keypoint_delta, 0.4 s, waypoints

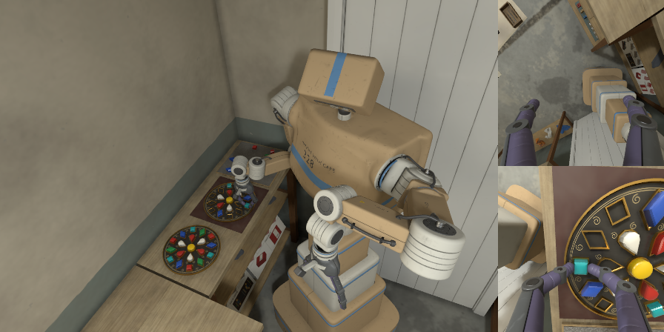R -153 1212 1110, 1 100 0, -89 1 47, 19, tips 0 -18 146, 0 17 146. L 96 891 508, 0 100 0, -53 0 85, 126, tips 0 75 146, 0 -74 147. Base. Camera 2001, -8 66 75, 99 12 0

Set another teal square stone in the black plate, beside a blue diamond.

R500497500504500497496500502t500498500i500502500 L499500501500500499500500499 B500500500
